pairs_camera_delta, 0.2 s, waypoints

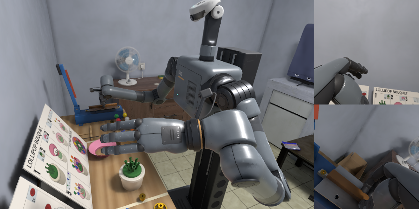R -364 -1 1214, -6 89 45, -41 -44 80, 13, tips 16 32 124, 25 62 124, 6 62 125, -14 43 56. L -65 67 419, -68 21 70, 73 10 68, 96, tips 17 13 122, 29 -106 123, 6 -107 125, -18 -107 121. Base. Camera 1415, 5 -91 -42

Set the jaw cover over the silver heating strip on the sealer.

R: position x=-3 y=+4 z=+3 rotation rx=-0.9 ry=+1.4 rz=+0.7 grip=-13 thumb thumb_x=+1 thumb_y=+12 thumb_z=-3 index index_x=+0 index_y=-6 index_z=-2 middle middle_x=+0 middle_y=-5 middle_z=-2 ring ring_x=+0 ring_y=+0 ring_z=+0 | L: position x=+0 y=+0 z=+0 | base forward=+0 left=+0 turn_left=+0.0
